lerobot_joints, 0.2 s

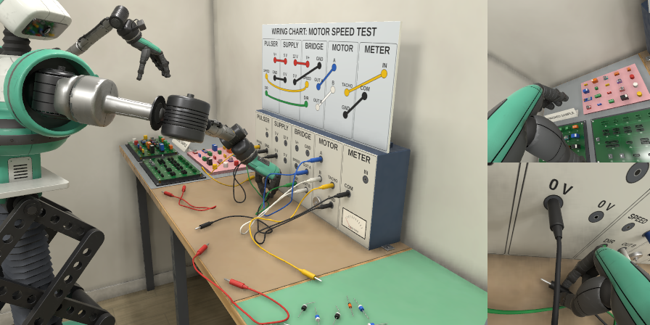R joints 81 58 -97 89 42 -66 101, 583 -368 15, 8 7 -99, 63 -78 0, 0, tips 14 36 125, 16 57 125, 7 45 63, -10 42 56, -22 42 51. L joints 98 40 -62 108 65 -100 58, 512 113 353, 0 0 -100, -100 0 0, 96, tips 15 12 123, 21 -106 124, 4 -106 125, -13 -107 122, -28 -104 102. Torso joints 255. Base. Camera -320 -1164 510, 67 67 -31, 70 -71 -1
{"right_j1.pos": 81.1, "right_j2.pos": 57.6, "right_j3.pos": -96.7, "right_j4.pos": 88.6, "right_j5.pos": 41.8, "right_j6.pos": -66.1, "right_j7.pos": 101.5, "right_grip.pos": 0, "right_thumb_x.pos": 14.4, "right_thumb_y.pos": 35.7, "right_thumb_z.pos": 125.1, "right_index_x.pos": 16.2, "right_index_y.pos": 56.9, "right_index_z.pos": 125.5, "right_middle_x.pos": 6.6, "right_middle_y.pos": 44.7, "right_middle_z.pos": 63.4, "right_ring_x.pos": -10.3, "right_ring_y.pos": 42.0, "right_ring_z.pos": 56.3, "right_little_x.pos": -21.9, "right_little_y.pos": 42.0, "right_little_z.pos": 51.2, "left_j1.pos": 97.5, "left_j2.pos": 40.4, "left_j3.pos": -61.7, "left_j4.pos": 107.8, "left_j5.pos": 65.3, "left_j6.pos": -100.4, "left_j7.pos": 58.4, "left_grip.pos": 100, "left_thumb_x.pos": 15.1, "left_thumb_y.pos": 12.0, "left_thumb_z.pos": 123.1, "left_index_x.pos": 21.1, "left_index_y.pos": -105.7, "left_index_z.pos": 124.2, "left_middle_x.pos": 4.0, "left_middle_y.pos": -106.2, "left_middle_z.pos": 125.3, "left_ring_x.pos": -12.5, "left_ring_y.pos": -106.9, "left_ring_z.pos": 121.6, "left_little_x.pos": -28.1, "left_little_y.pos": -104.4, "left_little_z.pos": 102.2, "t1.pos": 255.5, "forward.pos": 0.0, "left.pos": 0.0, "turn_left.pos": 0.0}

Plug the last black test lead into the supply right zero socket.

{"right_j1.pos": 81.3, "right_j2.pos": 57.8, "right_j3.pos": -96.5, "right_j4.pos": 89.0, "right_j5.pos": 42.0, "right_j6.pos": -66.5, "right_j7.pos": 101.3, "right_grip.pos": 0, "right_thumb_x.pos": 16.2, "right_thumb_y.pos": 49.1, "right_thumb_z.pos": 121.1, "right_index_x.pos": 17.9, "right_index_y.pos": 45.9, "right_index_z.pos": 121.6, "right_middle_x.pos": 6.6, "right_middle_y.pos": 44.6, "right_middle_z.pos": 63.8, "right_ring_x.pos": -10.7, "right_ring_y.pos": 42.2, "right_ring_z.pos": 56.2, "right_little_x.pos": -21.6, "right_little_y.pos": 42.1, "right_little_z.pos": 51.1, "left_j1.pos": 97.5, "left_j2.pos": 40.4, "left_j3.pos": -61.7, "left_j4.pos": 107.8, "left_j5.pos": 65.3, "left_j6.pos": -100.4, "left_j7.pos": 58.4, "left_grip.pos": 100, "left_thumb_x.pos": 15.1, "left_thumb_y.pos": 12.0, "left_thumb_z.pos": 123.1, "left_index_x.pos": 21.1, "left_index_y.pos": -105.7, "left_index_z.pos": 124.2, "left_middle_x.pos": 4.0, "left_middle_y.pos": -106.2, "left_middle_z.pos": 125.3, "left_ring_x.pos": -12.5, "left_ring_y.pos": -106.9, "left_ring_z.pos": 121.6, "left_little_x.pos": -28.1, "left_little_y.pos": -104.4, "left_little_z.pos": 102.2, "t1.pos": 255.5, "forward.pos": 0.1, "left.pos": 0.0, "turn_left.pos": 0.0}
